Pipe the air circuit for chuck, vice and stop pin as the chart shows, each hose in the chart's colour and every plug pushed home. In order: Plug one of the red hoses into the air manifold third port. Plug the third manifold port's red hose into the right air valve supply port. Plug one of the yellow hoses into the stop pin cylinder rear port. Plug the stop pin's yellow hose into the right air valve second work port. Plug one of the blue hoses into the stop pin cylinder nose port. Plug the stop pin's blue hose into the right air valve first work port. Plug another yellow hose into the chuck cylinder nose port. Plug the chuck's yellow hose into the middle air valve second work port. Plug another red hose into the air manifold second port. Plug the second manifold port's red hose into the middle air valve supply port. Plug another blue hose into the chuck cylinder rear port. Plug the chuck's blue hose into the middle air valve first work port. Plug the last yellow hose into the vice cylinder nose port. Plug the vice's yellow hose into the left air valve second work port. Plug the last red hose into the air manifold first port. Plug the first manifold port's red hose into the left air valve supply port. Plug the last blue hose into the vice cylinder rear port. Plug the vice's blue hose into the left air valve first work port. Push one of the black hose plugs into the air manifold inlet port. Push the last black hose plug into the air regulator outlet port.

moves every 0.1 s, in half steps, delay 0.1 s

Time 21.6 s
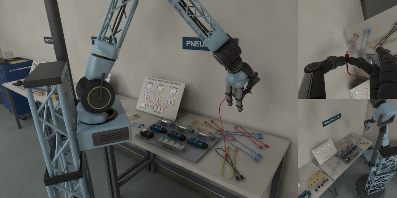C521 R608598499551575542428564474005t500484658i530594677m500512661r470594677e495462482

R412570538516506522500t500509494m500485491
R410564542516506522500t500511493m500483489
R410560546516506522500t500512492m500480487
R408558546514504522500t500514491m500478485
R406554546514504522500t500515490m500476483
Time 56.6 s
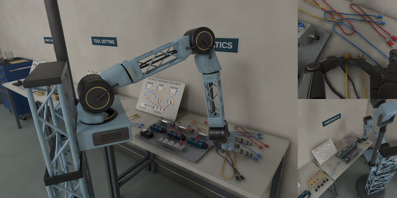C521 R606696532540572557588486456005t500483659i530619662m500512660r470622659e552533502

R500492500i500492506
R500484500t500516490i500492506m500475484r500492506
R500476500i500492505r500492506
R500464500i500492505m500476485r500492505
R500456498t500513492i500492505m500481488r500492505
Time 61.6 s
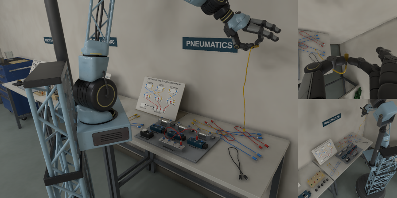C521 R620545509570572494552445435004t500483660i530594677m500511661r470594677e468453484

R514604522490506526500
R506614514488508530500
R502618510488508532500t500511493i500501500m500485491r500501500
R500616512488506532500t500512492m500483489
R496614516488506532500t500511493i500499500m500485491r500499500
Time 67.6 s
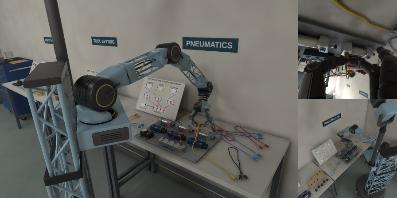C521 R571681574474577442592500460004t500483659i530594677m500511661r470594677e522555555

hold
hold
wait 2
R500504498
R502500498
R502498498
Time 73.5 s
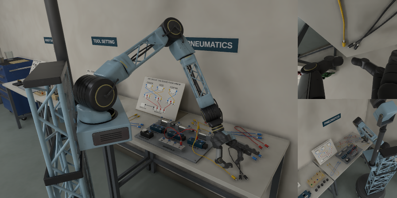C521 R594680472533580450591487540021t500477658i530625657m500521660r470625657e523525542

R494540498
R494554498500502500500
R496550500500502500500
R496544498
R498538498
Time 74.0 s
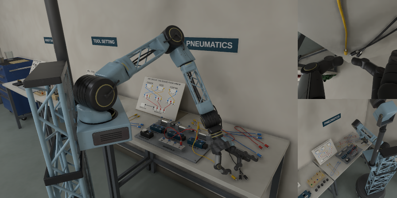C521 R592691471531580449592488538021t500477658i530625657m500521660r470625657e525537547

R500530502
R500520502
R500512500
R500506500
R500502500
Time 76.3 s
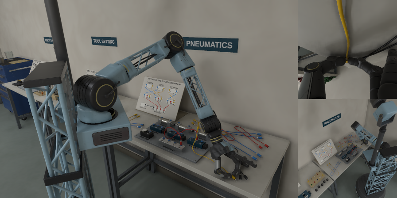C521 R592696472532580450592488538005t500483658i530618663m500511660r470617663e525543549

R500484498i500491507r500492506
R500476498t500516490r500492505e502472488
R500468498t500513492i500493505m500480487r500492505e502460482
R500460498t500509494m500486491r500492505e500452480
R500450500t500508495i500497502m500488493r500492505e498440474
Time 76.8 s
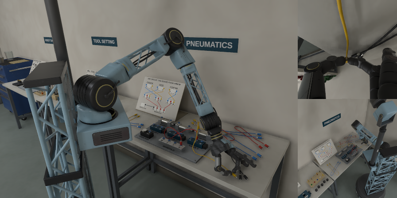C521 R592690471532580450592488538005t500483658i530607671m500511660r470605672e524536546

R500440500r500494503e498428468
R498448500i500501499r500498501e498440470
R500472500e500466482
Rm500487492r500499500e502492492
Rm500488493
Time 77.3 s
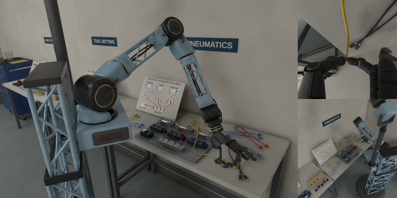C521 R592680472532580450592488538005t500483658i530603673m500511661r470600674e524525542

hold
R500496500502502500500r500497501
R500484500508508502500
R502468500514516506500e538422402
R502458498518520508500m500487493r500498501e542408376
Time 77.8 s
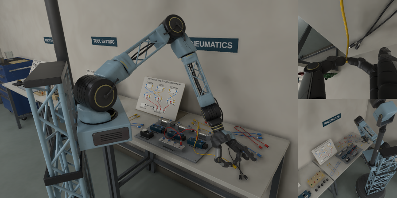C521 R592677472528583452594487533005t500483658i530603674m500511661r470596676e527517533

R502456500522524510500t500510494m500485491e536410366
R500454504526526510500t500512492m500481488e528418362
R502452502528528508500t500514491m500479486e518424366
R500452502530530506500t500515490m500477484e510432374
R500452502530530506500t500516490m500476484e506440374
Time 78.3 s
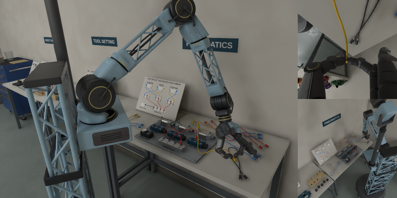C521 R592666473514593465599489508005t500483658i530603674m500511661r470594676e532498503

R500452504530530506500
R500452504530530504500
R496454506532530502500
R494456512532530500500
R494458514532530498500
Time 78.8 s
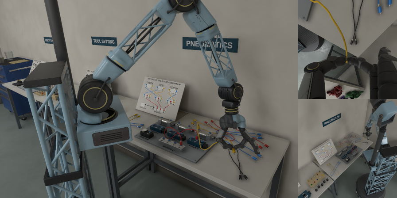C521 R591655475506599487598491481005t500483659i530603674m500511661r470594677e530486476

R492462522530530496500
R490466526530530494500
R486472532530528492500
R486476534530528492500
R484482536530528490500
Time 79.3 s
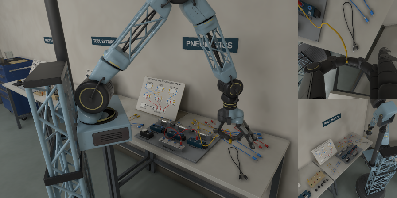C521 R589646482512599509589493455005t500483659i530603674m500511661r470594677e523479459

R484484540528530490500
R484488540528530488500
R484490542528530486500
R482494542526528484500
R482496544524528482500
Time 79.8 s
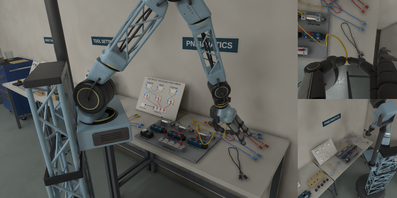C521 R585643493527593526574497433005t500483659i530603674m500511661r470594676e520477446

R480498546524530480500
R480500544524530480500
R482502544522528478500
R482502546520528478500e536538480
R482502550518530480500e540536508
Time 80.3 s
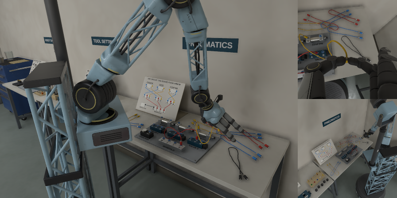C521 R582643504550581531555499416005t500483659i530603674m500511661r470594677e524483437

R480502552514532482500
R480504554508536488500
R480506560502538494500
R480508562500540498500
R480510562500540500500
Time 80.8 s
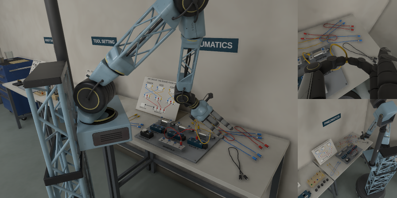C521 R577644518565574518526501404005t500483659i530603674m500511661r470594677e533488455

R482512560500542500500
R482518562498542500500
R484526558498542500500
R486534552498540500500
R488544538498540500500
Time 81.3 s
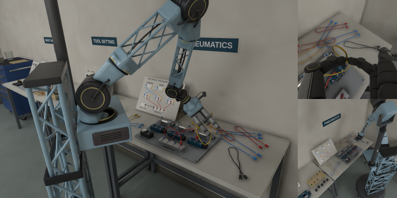C521 R573649531567574495491501400005t500483659i530603674m500511661r470594677e538496479

R490554530498540500500e536574572
R494560522498542500500
R498562516500540500500
R500564510500534498500
R500568508500526498500
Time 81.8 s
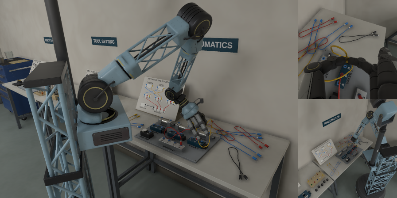C521 R572664536561574472458500409005t500483659i530603674m500511661r470594677e547515495

R500564506500516500500
R500554502t500514490m500478486
R498532500t500513491m500480487r500499500
Rt500510493i500504497m500485491r500498501
Rt500508495m500488494
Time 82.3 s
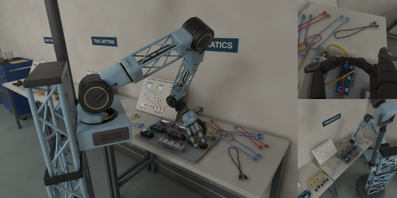C521 R571675537559574468452500413005t500483658i530602674m500511661r470593677e550526500

hold
Ri500506496r500501500
hold
R498502502
R494506504
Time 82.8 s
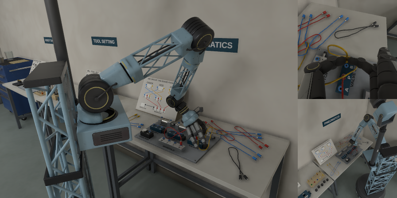C521 R571675537559574468452500412005t500483658i530602674m500511661r470594677e550526500

R490512504
R488514504
R490512504
R494510504
R498510502m500487492r500500499
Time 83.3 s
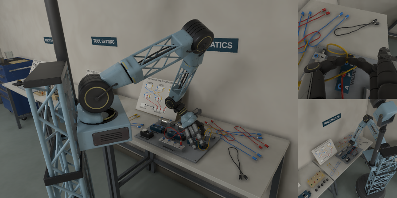C521 R569678538559574468452500413005t500483658i530602674m500511661r470594677e550528502

R500510500
R500508500
R496506502t500509495m500485491
R494506504t500511494m500483490r500501500
R492506506t500512493m500481488
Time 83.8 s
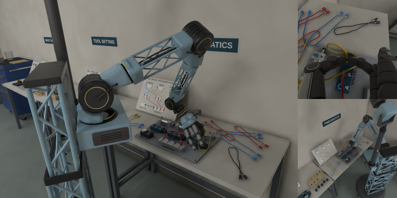C521 R569679538559574468452500412005t500483658i530602674m500511661r470594676e551530503

R494508504t500514492m500479487
R498510502t500515491m500477485
R500512500t500517490m500475483
R500514500
R500518498
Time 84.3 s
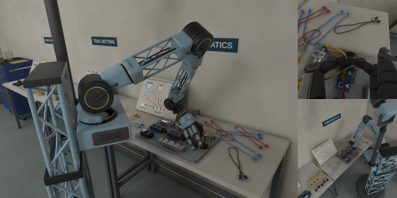C521 R568680539559574468452500412005t500483659i530602674m500511661r470595676e551531504

R502520498
R502516498
hold
hold
R502506500
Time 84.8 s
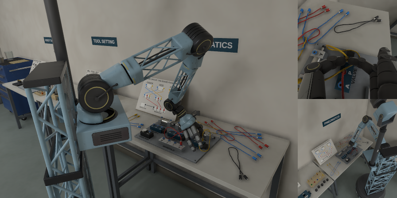C521 R568682539559574468452501412005t500484659i530602674m500512660r470595676e551532504

R502498500e502500494
R504494500e502498494
R504494500e502498494
hold
hold
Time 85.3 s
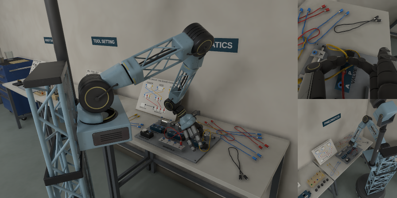C521 R568681539558575468452500412004t500484659i530602674m500512661r470595676e551532503

R502500500t500517489m500473482
R502504502t500516489m500474482
Rt500511492i500509494m500481487r500508496
R502502502t500502496i500518487m500496495r500519489
R502500502t500495499i500516489m500506499r500522486
R502498504t500494499i500520484m500508499r500519487
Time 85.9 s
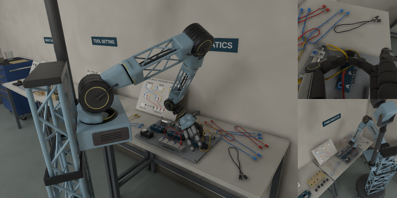C521 R568681539558574468452500412006t500484658i530613667m500513660r470610668e551532504

R496486506t500493500i500513489m500509500r500513491
R488472506t500496500i500506495m500505500r500508494
R482452512i500502498m500501500r500505496
R480436518
R490424534r500504497
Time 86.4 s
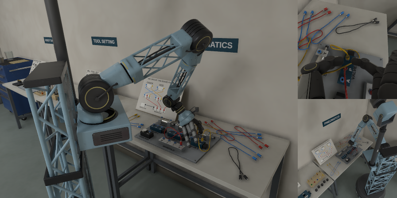C521 R565673542559574468452500412019t500478657i530623658m500520660r470622659e548525504

R500422542i500502498
R504448532i500504497r500502498
Rt500501500
Ri500502498
hold
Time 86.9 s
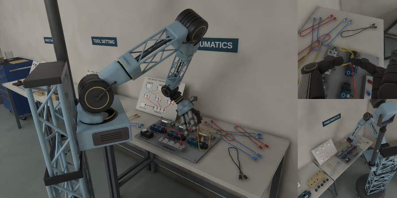C521 R565662548558575468452500412018t500478658i530625657m500520660r470625657e544517504

hold
R510472522500496500500t500499500m500501500e494486496
R520444540500490500500e486468490
R528434534500478500500
R530448508500468500500
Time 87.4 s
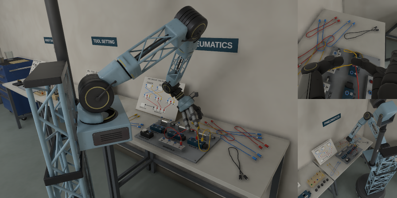C521 R568654553561574472458500409019t500478658i530625657m500520660r470625657e542512502

R538466482500460500500t500499500
R544480468500458500500
R546490462502458500500
R548494460502458500500
R548496458502458500500
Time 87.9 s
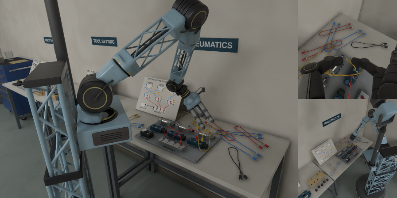C521 R579648547567574495492500400020t500477657i530625657m500521660r470625657e541501486

R548496458500458500500
R548498460500458500500
R548498460502458500500e504492404
R550500460502458500500e506498398
R550500458502458502500
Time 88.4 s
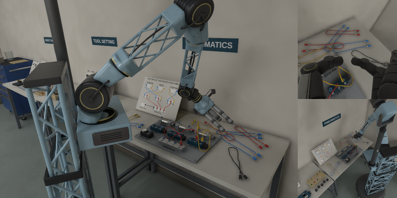C521 R592648538565574519528500404020t500477658i530625657m500521660r470625657e541498465

R550500462500460504500
R548500462496462508500
R546500464492464514500
R544498468486466520500
R544498470484468522500
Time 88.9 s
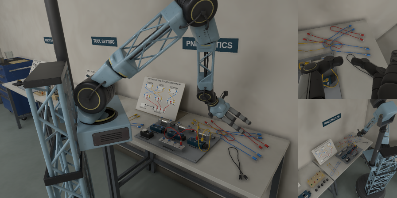C521 R603648529549581533557499418021t500477658i530625657m500521660r470625657e538494453

R542498474482468520500
R542500472480470520500
R542500474478470518500
R542500476476470516500
R542502474474470514500
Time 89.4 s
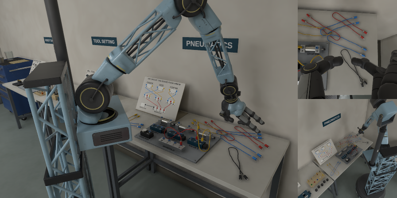C521 R613648522526592529578498437020t500477658i530625657m500521660r470625657e534490472

R542504472474470514500
R540508476472470512500
R540512476472470510500
R538514478472470508500
R538516478472470508500
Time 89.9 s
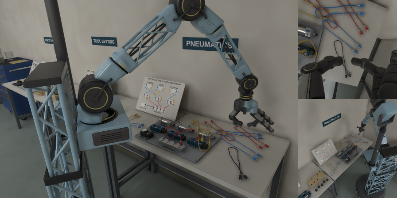C521 R622650515511599513592495461020t500477658i530625657m500521660r470625657e537498488

R536520478472470506500
R534526480472470504500
R530530484472468502500
R524534488470468500500
R518540490470470498500
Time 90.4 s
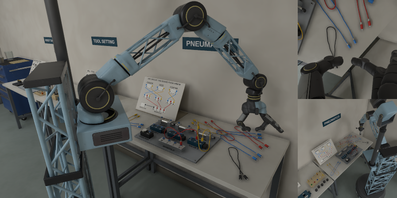C521 R630657509506599492599493489021t500477658i530625657m500521660r470625657e542510500

R512544496472470496500
R510548498472470496500
R508548498472468494500
R504550500472468492500
R502548500472468490500
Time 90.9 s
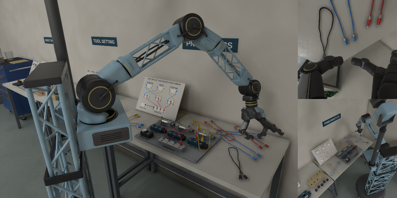C521 R633668508514595471598491518021t500477658i530625657m500521660r470625657e541522515

R502550500474470490500
R502556500476472488500
R500558500480476490500
R498540500488484492500
hold
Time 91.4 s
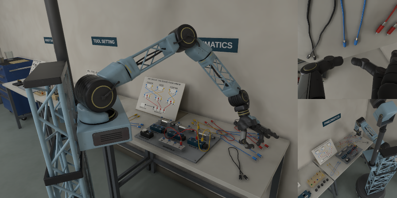C521 R634680507528587459591490540020t500477658i530625657m500521660r470625657e537534531

hold
hold
hold
hold
R496520500
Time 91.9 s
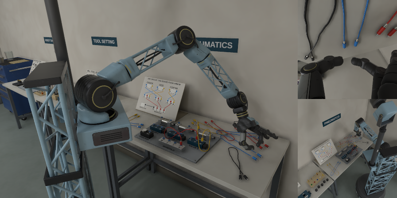C521 R634681507529586459591489541020t500477658i530625657m500521660r470625657e536535532

R494540500500498500500
R492554500
R494550500500498500500
R494546500
R498538500
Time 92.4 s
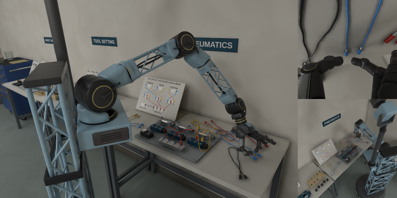C521 R632692507529586459590489542020t500477658i530625657m500521660r470625657e538543534

R500528500
R500518500
R500512500
R500508500
R500504500
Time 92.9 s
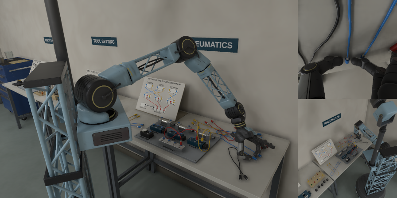C521 R632696507529586459590489542020t500477657i530625657m500521660r470625657e539547535

Rt500500501
hold
hold
R500506500
R500508500
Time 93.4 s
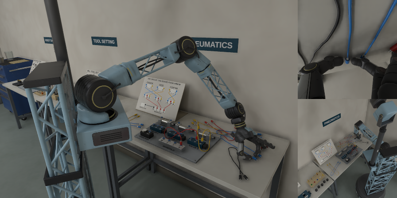C521 R632697507529586459590489542020t500478657i530625656m500521660r470625657e539547535

Rt500499502
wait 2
Rt500502501m500497500
Rt500504501m500496500
Rm500496500
R502508502t500503501m500496500
Rt500502501m500496500
Rt500502501m500496500
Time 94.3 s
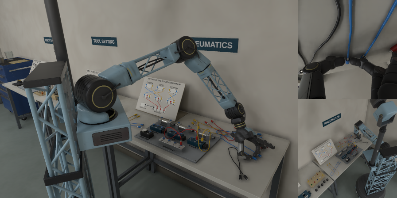C521 R632697507529586459590489542011t500482656i530625656m500516660r470625657e539547534

Rt500502501m500496500
Rt500502501m500496500
Rt500498501m500499500
Rt500503498i500496504m500492495r500496503
Rt500509495i500493506m500483489r500493506
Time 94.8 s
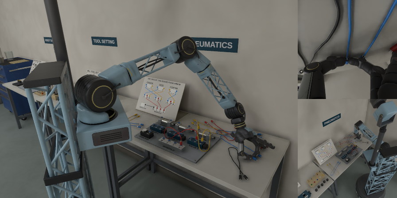C521 R632697507529586459590489542006t500483657i530625656m500513660r470625657e539547535

Rt500513493m500478485r500493506
R500502500i500492507m500479486r500492506
R500498498t500514493i500493506m500478486r500492506
R500488498t500515492i500492506r500492506
R498480498i500491507r500492505
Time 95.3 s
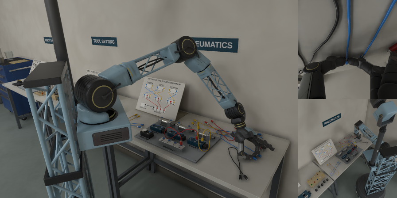C521 R633696507530586460590488542005t500483657i530621660m500512659r470614666e538546535

R498468500i500492506r500492505
R500460500t500511493i500492505m500482489r500492505
R500448500t500508495i500492505m500487493r500492505
R500440500t500506496i500492505m500490495r500492505
R500448500i500492505
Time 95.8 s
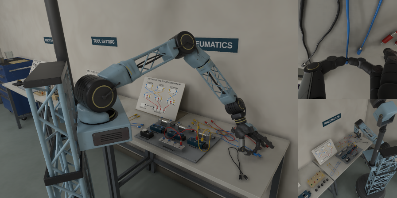C521 R632687507530586459590489542005t500484658i530608670m500512660r470602673e536537534

R500472500i500492505r500497501
hold
hold
Rr500498501
R500492502
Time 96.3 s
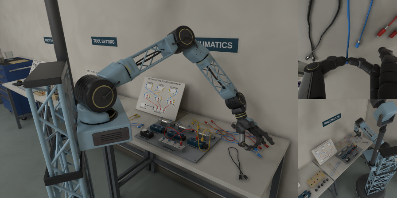C521 R632682507529586459590489542005t500484657i530599675m500512660r470597675e536535533

R496458514504500492500
R492420528508500484500
R486394542512500480500t500507496m500488494r500499500
R486392550512500480500m500490494
R488396554514500478500
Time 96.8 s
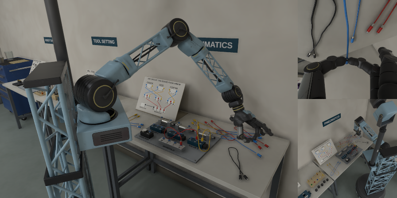C521 R631666514539585464588477541005t500484658i530599675m500512660r470595677e524519538

R486396556514500478500m500489493
R484396556516498478500t500509495m500486492
R486396556516498478500t500510493m500484490
R490394550518498478500t500512493m500482489
R492392548520496478500t500510493m500484490
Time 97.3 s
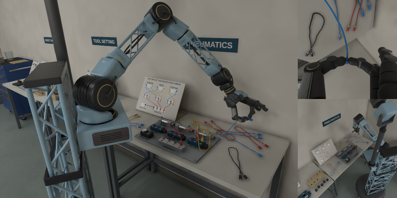C521 R628639528555580476581455537005t500484658i530599675m500512660r470594676e504502543

R494390542522496478500t500512493m500482489
R494390538524496480500t500510494i500499500m500484491r500499500
R492388538524496480500t500509494m500486492
R492388536524496480500t500510493m500484490
R492388534526496480500t500509494i500498501m500486492
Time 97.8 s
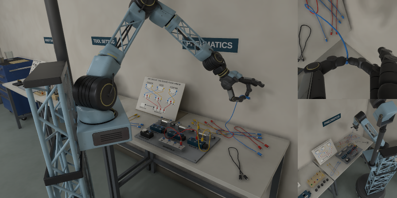C521 R627611539570571494570434529005t500484658i530598675m500512660r470593676e488486538

R492386532526496482500t500507495i500497501m500489493
R490388528526496482500
R488386528526496482500t500509494m500486492r500501500
R486388528526496482500t500510493m500484490e446454462
R488386524528498484500t500510494i500499500m500485491e450454458
